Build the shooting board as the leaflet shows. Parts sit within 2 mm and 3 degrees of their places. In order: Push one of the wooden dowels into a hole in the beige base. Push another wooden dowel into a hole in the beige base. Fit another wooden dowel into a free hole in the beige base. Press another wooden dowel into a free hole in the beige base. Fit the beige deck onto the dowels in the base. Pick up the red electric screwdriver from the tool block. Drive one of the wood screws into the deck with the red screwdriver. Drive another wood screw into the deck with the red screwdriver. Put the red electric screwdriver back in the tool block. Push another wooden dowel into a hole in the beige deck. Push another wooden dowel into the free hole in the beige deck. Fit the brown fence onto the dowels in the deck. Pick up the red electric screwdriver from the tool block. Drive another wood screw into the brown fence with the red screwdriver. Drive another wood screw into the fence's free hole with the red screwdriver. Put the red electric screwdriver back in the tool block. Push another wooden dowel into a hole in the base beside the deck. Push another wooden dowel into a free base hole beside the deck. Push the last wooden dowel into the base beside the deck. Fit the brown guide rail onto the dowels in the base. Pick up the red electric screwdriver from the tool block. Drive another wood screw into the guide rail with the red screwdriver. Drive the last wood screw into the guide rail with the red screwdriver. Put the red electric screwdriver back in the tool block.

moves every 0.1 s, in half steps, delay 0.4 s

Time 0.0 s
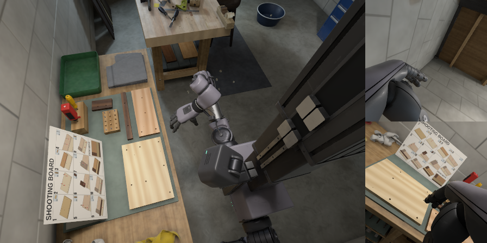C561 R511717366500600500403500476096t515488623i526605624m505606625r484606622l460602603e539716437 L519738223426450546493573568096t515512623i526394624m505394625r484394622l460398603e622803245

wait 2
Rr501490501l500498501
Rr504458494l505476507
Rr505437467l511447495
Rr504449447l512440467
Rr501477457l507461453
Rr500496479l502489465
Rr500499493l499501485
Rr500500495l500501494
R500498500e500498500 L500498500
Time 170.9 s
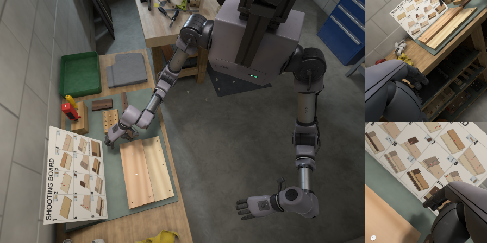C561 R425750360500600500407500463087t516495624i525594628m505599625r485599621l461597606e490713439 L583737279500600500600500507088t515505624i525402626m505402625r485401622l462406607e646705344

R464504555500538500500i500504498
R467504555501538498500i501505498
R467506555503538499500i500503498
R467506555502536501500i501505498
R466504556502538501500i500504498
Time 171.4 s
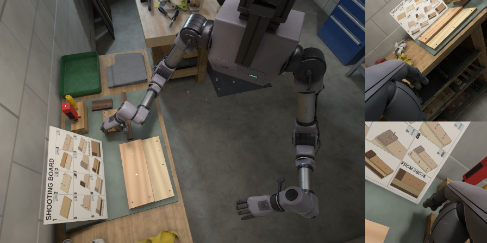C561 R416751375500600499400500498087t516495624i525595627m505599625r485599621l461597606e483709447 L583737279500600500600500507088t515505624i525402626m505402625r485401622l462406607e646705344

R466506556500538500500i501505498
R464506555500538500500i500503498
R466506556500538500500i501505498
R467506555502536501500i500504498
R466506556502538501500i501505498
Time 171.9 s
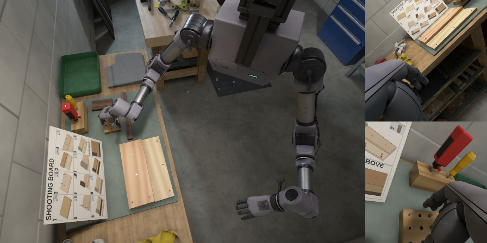C561 R407753390500600500406500533087t516495624i525595627m505599625r485599621l461597606e476703451 L583737279500600500600500507088t515505624i525402626m505402625r485401622l462406607e646705344

R466506556500538500500i500504498
R467506555501538498500i501505498
R467508555501538498500i500504498
R465508554500538500500i501505498
R464506555502538501500i500503498
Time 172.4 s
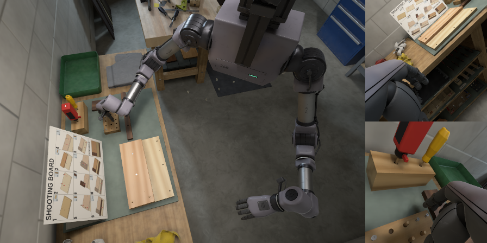C561 R398754405500600500423500564087t516495624i525595627m505599625r485599621l461597606e469697454 L583737279500600500600500507088t515505624i525402626m505402625r485401622l462406607e646705344

R467508555502536501500i501505498
R468508553500536500500i500503498
R468508553500536500500i501505498
R473506545502530501500i500504498
R479504536502524501500i501505498
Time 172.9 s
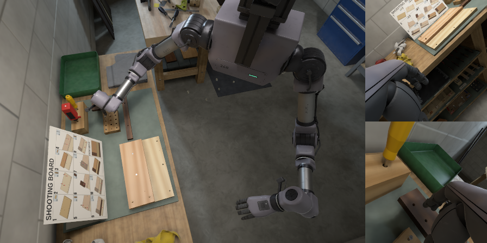C561 R388757420500600500451500587087t516495624i525594628m505599625r485599621l461597606e462692453 L583737279500600500600500507088t515505624i525402626m505402625r485401622l462406607e646705344

R484502525500518500500i500504498
R489502517500512500500i501505498
Ri500504498
Ri501505498
Ri500503498
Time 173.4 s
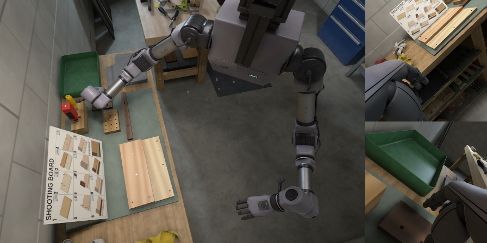C561 R381758432500600500477500597087t516495624i525595627m505599625r485599621l461597606e458690447 L583737279500600500600500507088t515505624i525402626m505402625r485401622l462406607e646705344

Ri501505498
Ri500504498
Ri501505498
R500502500i500503498
R499518502i501505498
R497536501i500504498
R499546497i501505498
R501544498i500504498
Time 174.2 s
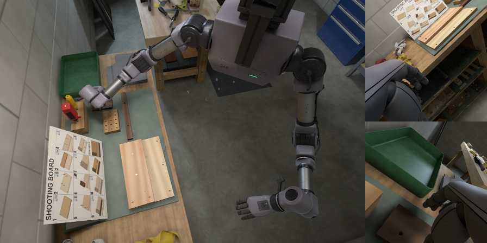C561 R380759434500600500480500598087t516495624i525595627m505599625r485599621l461597606e457689445 L583737279500600500600500507088t515505624i525402626m505402625r485401622l462406607e646705344

R500534500i501505498
R500522500i500504498
Ri501505498
R500504500i500503498
Ri501505498
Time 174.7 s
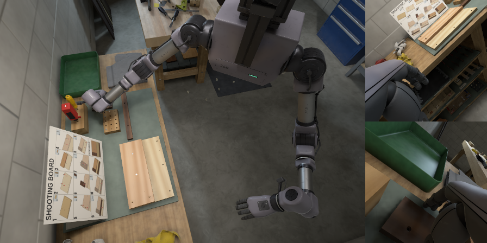C561 R380768434501600500480501598087t516495624i525595627m505599625r485599621l461597606e458693437 L583737279500600500600500507088t515505624i525402626m505402625r485401622l462406607e646705344

Ri500504498
Rt499504501i501508498m500498500r500498500l500499501
Rt499508501i500504498m500495500r501494500l501496502
Rm500495500
Rt500504500i500499499m500495500r501494500
Rt500503499i500497499m500495500r501494500l501496501
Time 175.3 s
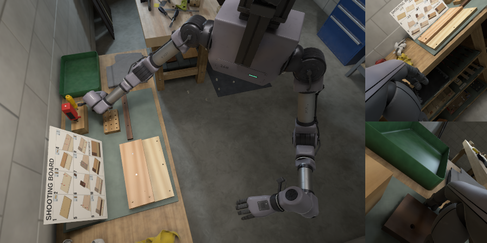C561 R380770434500600500480500598087t516495624i525595627m505599625r485599621l461597606e459693434 L583737279500600500600500507088t515505624i525402626m505402625r485401622l462406607e646705344

Rt500503500i500496500m500495500r500495500l501496502
Rt500504500i500495500m500495500r500495500l500498501
Rt500505500i499494500m500495500r500495500l501497501
Rm500495500r500499500l501493501
Rt500499500i500495500m500500501
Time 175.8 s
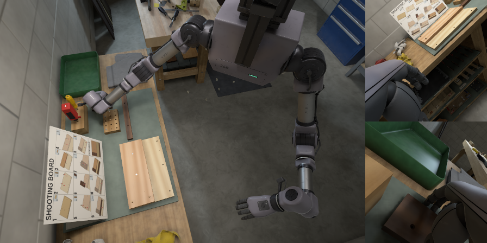C561 R380770434500600500480500598077t515503625i525597625m505592625r485591621l462592608e459693434 L583737279500600500600500507088t515505624i525402626m505402625r485401622l462406607e646705344

Ri499495500m500501500l501496500
Ri499495500l501497500
Rt500501500i500499500l500499500
Rt501515500i500494500m500496500r500498500
Rt502530497i499488499m500492499r500496500
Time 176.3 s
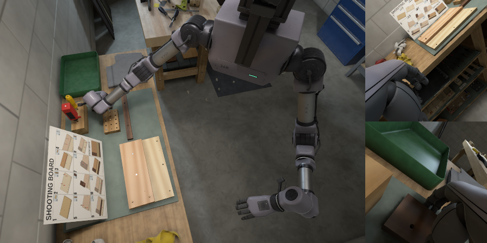C561 R380770434500600500480500598069t515505624i524588625m505588626r486587621l464583610e459693434 L583737279500600500600500507088t515505624i525402626m505402625r485401622l462406607e646705344

Rt502539494i499481499m500490499r500495500
Rt502536494r500494500
Rt502537493i498478498m500488498l500498500
Rt503537493
hold
hold
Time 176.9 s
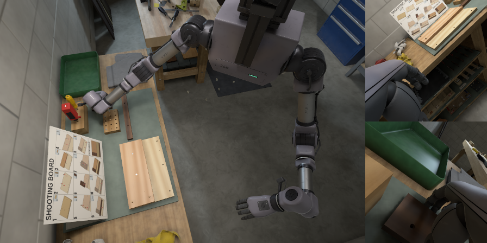C561 R380770434500600500480500598065t515508625i524587625m505587625r486587621l465582610e459693434 L583737279500600500600500507088t515505624i525402626m505402625r485401622l462406607e646705344

hold
hold
R499500502
hold
hold
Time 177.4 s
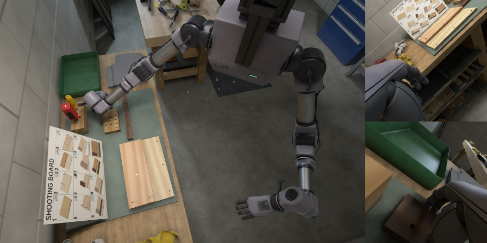C561 R380770434500600500480500598064t514508625i524587625m505587625r486587622l465580610e459693434 L583737279500600500600500507088t515505624i525402626m505402625r485401622l462406607e646705344

hold
R500476500
R502454497
R508440484
R517442466500496500500
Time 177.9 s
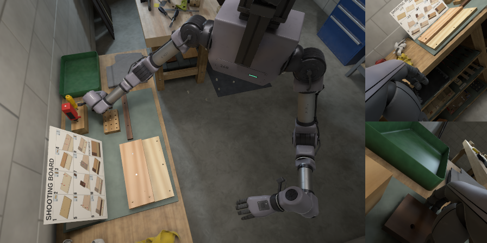C561 R380770434500600500480500598064t514508625i524587625m505587625r486587622l465580610e459693434 L583737279500600500600500507088t515505624i525402626m505402625r485401622l462406607e646705344

R519462464500482500500
R516484472501468498500
R520490465501462498500
R527488451498460499500
R530486443498462499500
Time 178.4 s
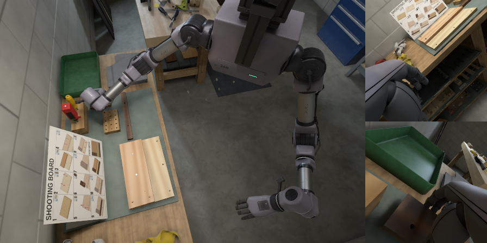C561 R382759430500600500479500598064t514508625i524587625m505587625r486587622l465580610e458691444 L583737279500600500600500507088t515505624i525402626m505402625r485401622l462406607e646705344

R531486441498462499500
R530486443500464500500
R529486445500462500500
R530486443500462500500
R530486443498462499500t504537493
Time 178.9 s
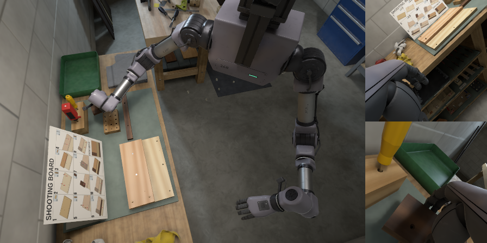C561 R388755419500600500448500586064t514508625i524587625m505587625r486587622l465580610e461692452 L583737279500600500600500507088t515505624i525402626m505402625r485401622l462406607e646705344

R530488443498464499500
R530486443500462500500
R528486442500462500500
R529488445500464500500
R530490443498464499500
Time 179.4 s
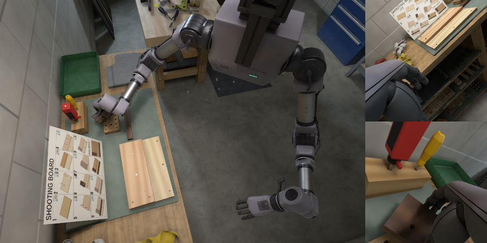C561 R396751403500600500422500563064t514508625i524587625m505587625r486587622l465580610e466696453 L583737279500600500600500507088t515505624i525402626m505402625r485401622l462406607e646705344

R530490443498462499500
R530490443500462500500
R530490443500462500500
R530494443498462499500
R530494443498462499500
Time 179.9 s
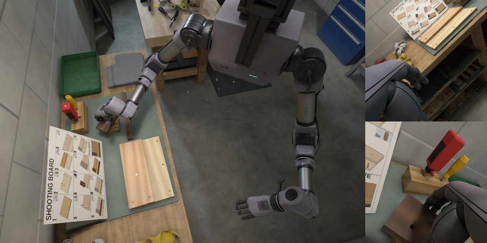C561 R404748388500600500405500532064t515508625i524587625m505587625r486587622l465580610e472701450 L583737279500600500600500507088t515505624i525402626m505402625r485401622l462406607e646705344

R530496443500462500500
R530496443500464500500
R530496443500464500500
R529498445498464499500
R530498443498462499500
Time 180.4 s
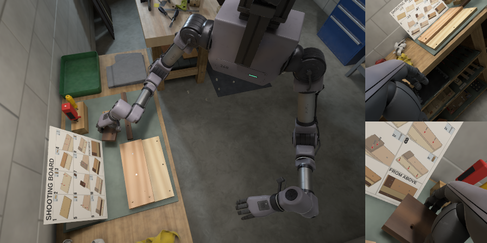C561 R412746373500600500400500497064t515508625i524587625m505587625r486587622l465580610e478706445 L583737279500600500600500507088t515505624i525402626m505402625r485401622l462406607e646705344

R529500445500462500500
R531502441500462500500
R530502443498464499500
R529502445498464499500
R529504445500462500500
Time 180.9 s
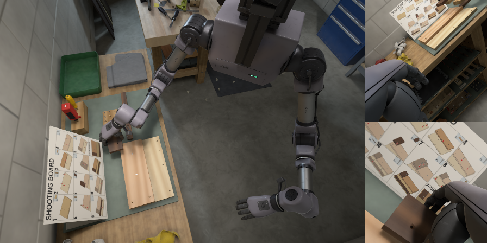C561 R420745358500600501407500463064t515508625i524587625m505587625r486587622l465580610e484711437 L583737279500600500600500507088t515505624i525402626m505402625r485401622l462406607e646705344

R530506443500462500500
R530506443500462500500
R530506443498464499500
R529506445498464499500
R530508443500462500500
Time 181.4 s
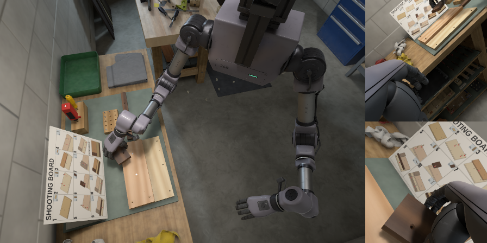C561 R428746342500600501426501433064t515508625i524587625m505587625r486587622l465580610e489713427 L583737279500600500600500507088t515505624i525402626m505402625r485401622l462406607e646705344

R530510443500462500500
R530510443500464500500
R530510443500462500500
R529508445500462500500
R530508443498464499500
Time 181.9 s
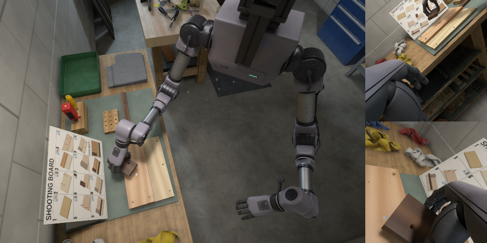C561 R437748327500600501454501411064t515508625i524587625m505587625r486587622l465580610e491713415 L583737279500600500600500507088t515505624i525402626m505402625r485401622l462406607e646705344

R530508443498464499500
R529510445500464500500
R529510445500462500500
R529508445500464500500
R525506454499470502500
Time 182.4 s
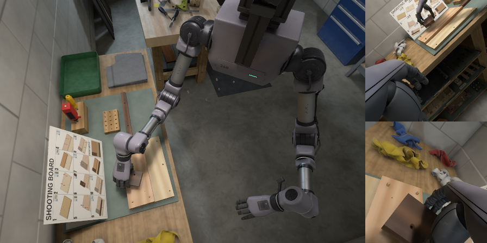C561 R445751311500600501487501401064t515508625i524587625m505587625r486587622l465580610e492709401 L583737279500600500600500507088t515505624i525402626m505402625r485401622l462406607e646705344

R519504464499476502500
R514504475498484499500
R508502484500490500500
R505500492500494500500
Rt502537493m500488499
